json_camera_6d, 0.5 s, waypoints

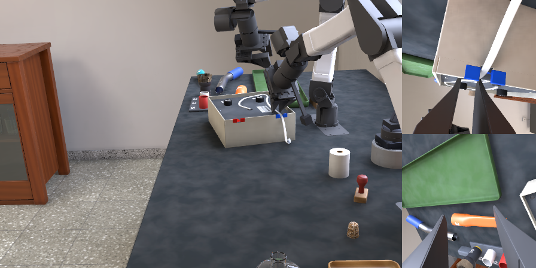R 223 -238 1518, 27 61 75, -12 79 -60, 60. L 214 -71 1322, -17 37 91, -96 13 -23, 20. Camera 478, -5 -94 -34
{"right": {"position": [0.223, -0.238, 1.518], "rotation": [0.957, -0.071, -0.283, -0.119, 0.790, -0.602], "gripper": 0.060}, "left": {"position": [0.214, -0.071, 1.322], "rotation": [0.205, 0.920, -0.334, -0.964, 0.130, -0.233], "gripper": 0.020}}

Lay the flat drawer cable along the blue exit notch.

{"right": {"position": [0.223, -0.238, 1.518], "rotation": [0.956, -0.071, -0.284, -0.119, 0.790, -0.601], "gripper": 0.060}, "left": {"position": [0.213, -0.071, 1.324], "rotation": [0.200, 0.926, -0.320, -0.964, 0.128, -0.234], "gripper": 0.010}}
